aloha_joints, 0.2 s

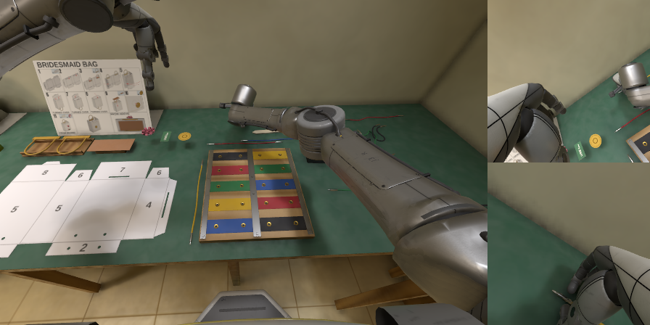R joints 79 13 -90 42 54 -51 72, 875 -30 2, 4 -1 -100, 99 -14 4, 9, tips 17 33 121, 18 68 123, 7 47 79, -11 43 71. L joints 79 61 -42 125 72 -103 74, 602 182 361, 0 0 -100, -100 0 0, 73, tips 9 10 133, 17 -112 134, 7 -47 81, -11 -43 72. Torso joints 662. Base. Head -2 49. Camera 133 -2 558, 66 -3 -75, -4 -100 0
[1.372, 1.059, -0.735, 2.182, 1.254, -1.796, 1.288, 0.71, 0.009, 0.010, 0.133, 0.017, -0.112, 0.134, 0.007, -0.047, 0.081, -0.011, -0.043, 0.072, 1.370, 0.218, -1.565, 0.725, 0.937, -0.887, 1.264, 0.08, 0.017, 0.033, 0.121, 0.018, 0.068, 0.123, 0.007, 0.047, 0.079, -0.011, 0.043, 0.071, 0.662, 0.000, 0.000, 0.000, -0.040, 0.848]

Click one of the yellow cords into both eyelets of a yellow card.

[1.373, 1.059, -0.735, 2.180, 1.255, -1.796, 1.287, 0.71, 0.009, 0.010, 0.133, 0.016, -0.113, 0.135, 0.007, -0.047, 0.080, -0.010, -0.043, 0.071, 1.367, 0.212, -1.568, 0.715, 0.937, -0.882, 1.262, 0.00, 0.017, 0.040, 0.120, 0.019, 0.061, 0.120, 0.007, 0.047, 0.076, -0.011, 0.043, 0.068, 0.661, 0.000, 0.000, 0.000, -0.041, 0.848]
